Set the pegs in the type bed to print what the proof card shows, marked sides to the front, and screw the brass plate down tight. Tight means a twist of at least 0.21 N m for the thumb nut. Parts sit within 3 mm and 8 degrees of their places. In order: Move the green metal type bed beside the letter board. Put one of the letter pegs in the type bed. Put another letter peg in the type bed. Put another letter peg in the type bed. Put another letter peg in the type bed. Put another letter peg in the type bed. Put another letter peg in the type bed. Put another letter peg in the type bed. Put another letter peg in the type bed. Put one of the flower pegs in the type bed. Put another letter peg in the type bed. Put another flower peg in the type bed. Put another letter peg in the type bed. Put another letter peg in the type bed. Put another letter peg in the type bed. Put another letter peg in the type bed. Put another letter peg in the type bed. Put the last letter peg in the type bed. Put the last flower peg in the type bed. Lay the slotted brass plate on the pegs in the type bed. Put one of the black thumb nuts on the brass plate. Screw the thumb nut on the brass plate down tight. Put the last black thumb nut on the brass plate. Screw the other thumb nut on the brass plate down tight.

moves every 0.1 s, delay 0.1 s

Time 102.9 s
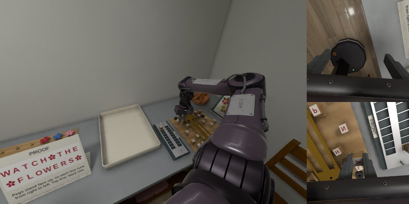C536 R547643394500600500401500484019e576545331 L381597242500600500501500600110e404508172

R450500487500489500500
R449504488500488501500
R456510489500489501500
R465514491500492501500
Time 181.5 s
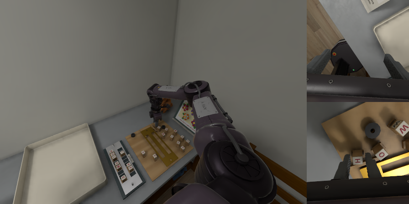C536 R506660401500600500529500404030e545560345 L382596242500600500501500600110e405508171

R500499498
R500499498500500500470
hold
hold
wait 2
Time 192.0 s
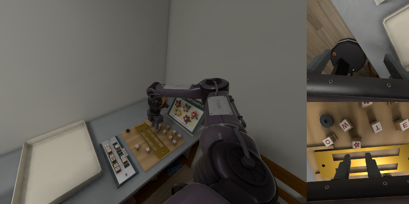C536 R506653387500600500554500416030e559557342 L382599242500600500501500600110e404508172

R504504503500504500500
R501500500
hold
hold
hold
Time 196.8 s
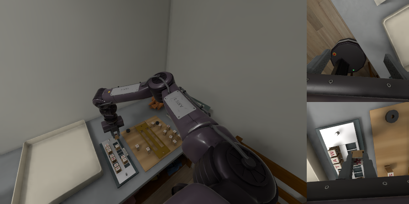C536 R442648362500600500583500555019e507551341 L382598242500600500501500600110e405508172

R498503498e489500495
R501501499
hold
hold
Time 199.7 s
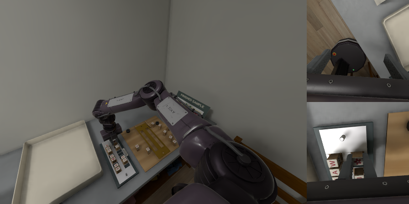C536 R440661362500600500581500559027e503557340 L382598242500600500501500600110e405508172

hold
hold
R501495499
R501489499
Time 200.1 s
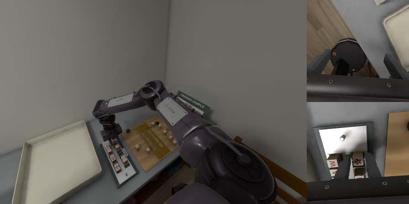C536 R440660362500600500581500559030e504557340 L382598242500600500501500600110e405508172

R503481501500501500500
R507471504500503500500
R516472509500508500500
R527483516500515500500
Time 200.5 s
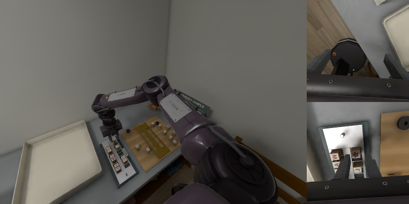C536 R443650364500600500584500554030e509552341 L382598242500600500501500600110e405508172

R537493524500521500500
R545498530500525500500
R549500533500527500500
R550500533499528500500
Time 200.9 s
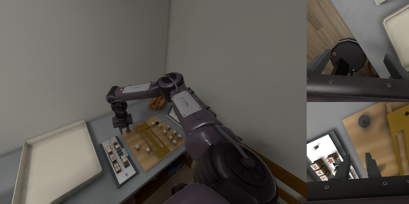C536 R461649376500600501598500520030e524552345 L382598242500600500501500600110e404508172

R549499532500528500500e528501503
R550499532500528500500
R549499532500527500500
R548500532500527500500
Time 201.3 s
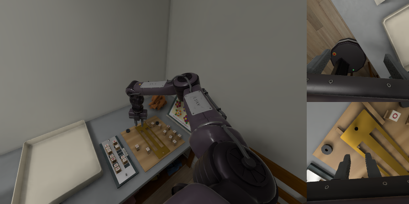C536 R483648391500600500598500478030e537553346 L382598242500600500501500600110e404508172

R544503529500525500500
R537508524500521499500
R526510516501515499500
R514507508501508500500
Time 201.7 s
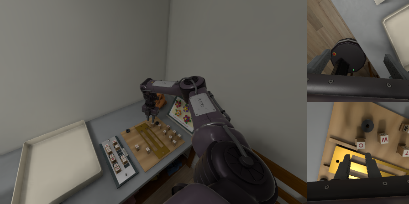C536 R499652402500600500586500449030e541556345 L382598242500600500501500600110e404508172

R506503503
R501500500500501500500
hold
R500499498
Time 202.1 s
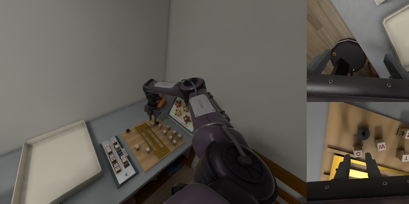C536 R500653403500600500584500446030e541557346 L382598242500600500501500600110e404508172

hold
hold
hold
R500498497
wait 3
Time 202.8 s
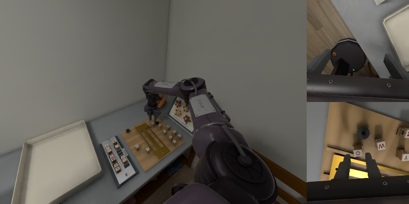C536 R500653402500600500584500446030e541557346 L382598242500600500501500600110e404508172

R500503499501499500500
R500507499
R501511499500499500500
R500512499
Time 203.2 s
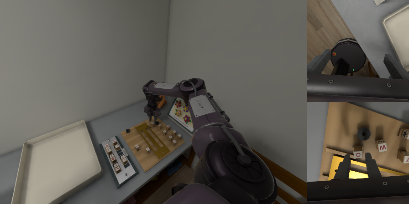C536 R500655403500600500585500447030e541558346 L382598242500600500501500600110e404508172

R500513498
R500512498
R501508498
R500504499
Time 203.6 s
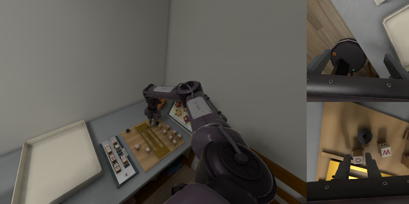C536 R500661403500600500585500447030e539561346 L382598242500600500501500600110e404508172

hold
hold
R501499498500500500470
hold
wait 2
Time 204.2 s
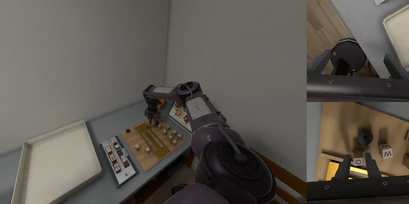C536 R500662403500600500585500447029e538562346 L382598242500600500501500600110e404508172

hold
hold
hold
hold
R500491498
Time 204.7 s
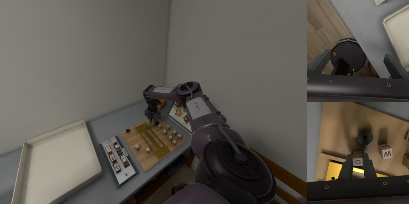C536 R500662403500600500585500447019e538562346 L382598242500600500501500600110e404508172

R500482498
R499468497500499500500
R496458494500497500500e504478499
R488463485500492500500e503479499
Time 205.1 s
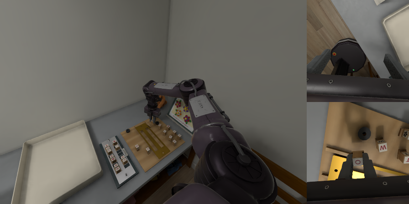C536 R500652402500600500586500448019e541558345 L382598242500600500501500600110e404508171

R479476475500486499500e502488499
R469489465500479499500
R462496458500474500500
R458498455500472500500
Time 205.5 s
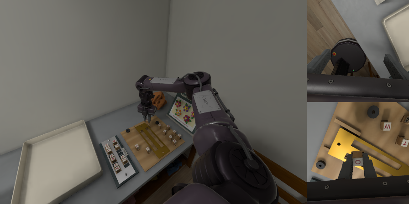C536 R487643388500600500597500476019e543551345 L382597242500600500501500600110e404508172

R457499453500472500500
R457499452499472500500
R457500453499471500500e470494500
R458501453500471501500e465493498
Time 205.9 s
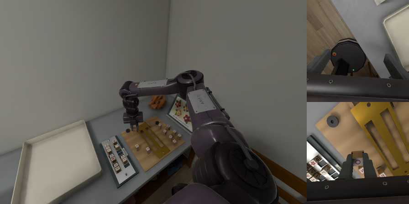C536 R467644368501600500598499520019e533550346 L382598242500600500501500600110e404508172

R459503455500473501500e466497497
R464509460500476500500
R472514468500480500500
R483514479500487500500
